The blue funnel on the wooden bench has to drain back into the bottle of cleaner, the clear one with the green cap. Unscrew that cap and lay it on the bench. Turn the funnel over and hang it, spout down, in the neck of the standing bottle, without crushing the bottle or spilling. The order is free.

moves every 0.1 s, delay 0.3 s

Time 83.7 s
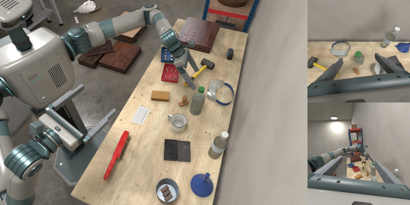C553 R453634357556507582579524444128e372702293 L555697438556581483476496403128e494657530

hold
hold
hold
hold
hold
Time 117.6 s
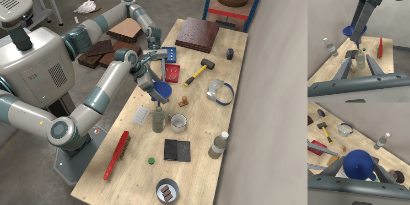C553 R510685406555583508513500401108e424654335 L504698432506553415400500493060e460665565

hold
hold
hold
hold
R498506500
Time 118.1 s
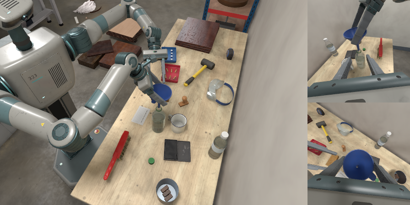C553 R510689406555583508513500401108e424657335 L504698432506553415400500493060e460665565

R498513500
R498521500
R498524499
R497523499
R497519500
R498513500
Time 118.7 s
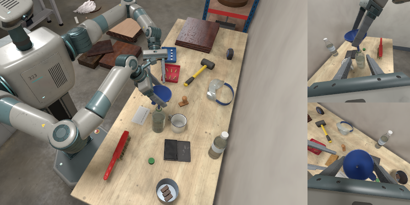C553 R510692406555583508513500401108e424659334 L504698433506553415400500493060e460665565

R498509500
hold
hold
hold
hold
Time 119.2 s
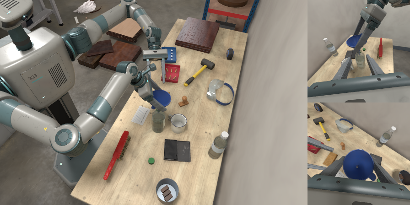C553 R510700406555583508513500401108e424664334 L504698432506553415400500493060e460665565

hold
R498499500500500500520 L498499500500500500487
hold
hold
hold
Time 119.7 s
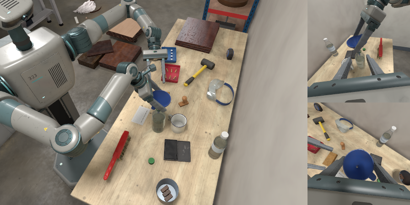C553 R510701406555583508513500401108e423664334 L504698432506553415400500493060e460665565

R496494499
R492486498
R485472497 L499501495
R478458497 L499506487
R470447494 L500514475
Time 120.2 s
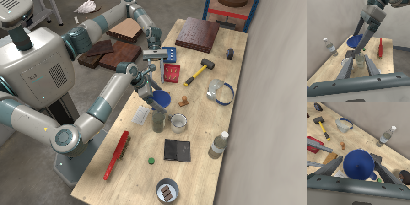C553 R509700406555583508513500401128e423664334 L504698433506553415400500493047e460665565

R462443488 L501522462
R455449478 L503528454
R451462467 L503531449
R452478462 L502528451500500499500
R456490462 L500525457
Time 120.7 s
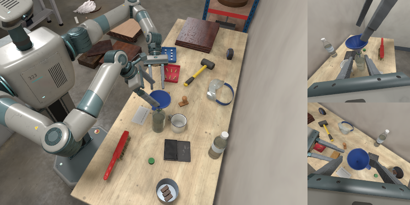C553 R499682403556583508513500401128e421655329 L504703424506553415400500493047e466663561

R464496468 L500519466
R473499476 L500515475e524497475
R482500485 L500509484
R490500492
L498501496
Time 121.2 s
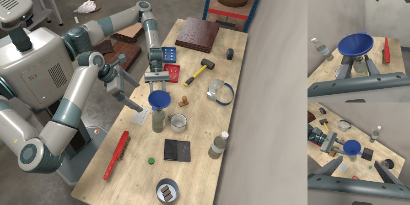C553 R482675389556583508514500401128e411650314 L506714406506553415400500493047e482662546

R497499498
L498499499
hold
L498499500500500500497
hold
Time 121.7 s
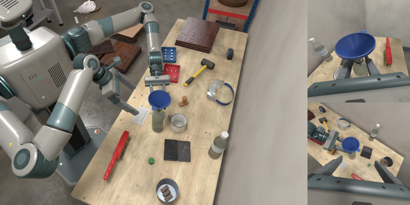C553 R479675387555583508513500401128e408650310 L506716403506553415400500493047e486661542

L498499500500500500497
hold
L498499500501500500497
hold
L498499499500500500497
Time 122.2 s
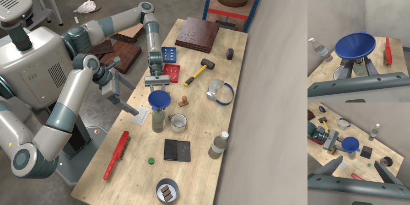C553 R479675386555583508513500401128e407650310 L506716403506553415400500493041e486661542

hold
L498499499500500500497
hold
L498498500500500500497
hold
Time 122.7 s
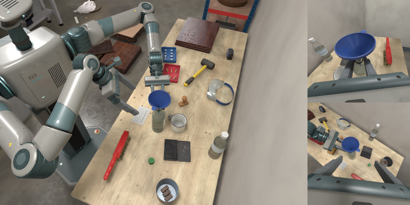C553 R479675386555583508513500401128e407650310 L506716403506553416400500493032e486661542

L499498500500500499497
hold
L498497500500500500497
L498488500500500500497
L498476500
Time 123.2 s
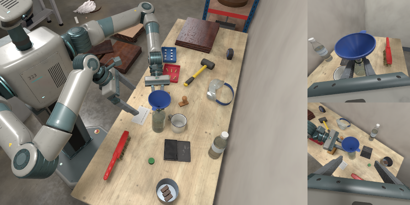C553 R479675386555583508513500401128e407650310 L506716403506553416400500493030e486661542

L499458500499499499497
L500445503
L504438509500496500500
L511438516500492500500
L522452528500485500500
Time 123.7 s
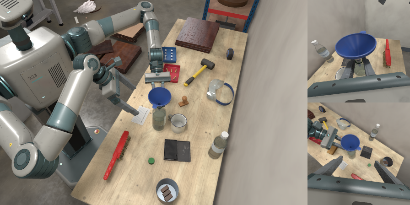C553 R479675386555583508513500401128e407650310 L506709403506554416400500492030e485660542

L534467539500479499500
L545483543500475500500
L553491541500472500500
L559497534501471500500
L562498529501470500500
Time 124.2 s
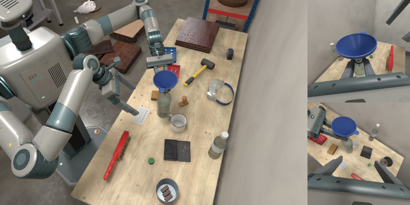C553 R479675386555583508513500401128e407650310 L515689413521555419403500475030e480658549

L564499524501471500500
L565499522500470500500
L565502521499471499500
Re500501501 L564508521499471498500e521494478
L557521519498474498500e519496478
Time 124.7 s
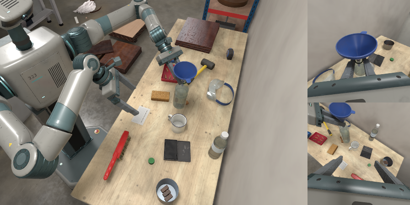C553 R479675386555583508513500401128e407650310 L540689426551556435421501439029e478659551

L548533515498478498497e518498480
L530545510499486498500
L515551505
L503549501
L498541500
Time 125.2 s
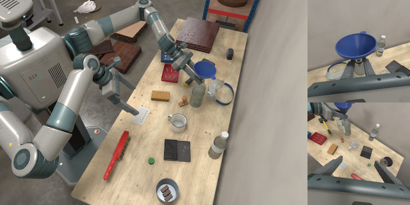C553 R479675386555583508513500401128e407650310 L564697434572554457448500414029e485657543

L497529500
L497520499500500500500
hold
L497504499
hold
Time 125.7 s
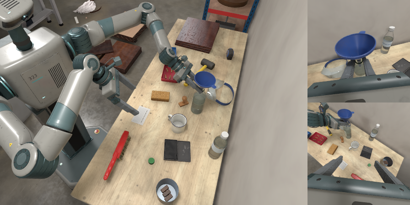C553 R479675386555583508513500401128e407650310 L567714435574553459452501413029e487660540

hold
hold
hold
L499498500500500500500
L498498500
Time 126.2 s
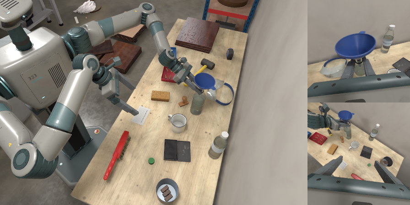C553 R479675386555583508513500401128e407650310 L567716434574553459452500412029e488661540

hold
hold
hold
hold
hold
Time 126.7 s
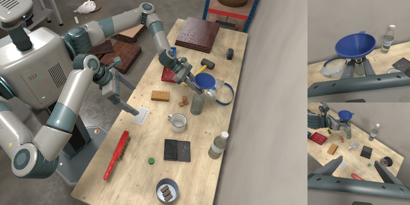C553 R479675386555583508513500401128e407651310 L567716434574553459452500412029e488661540

hold
L499498500500500500530
hold
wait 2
L497498501
L490495504
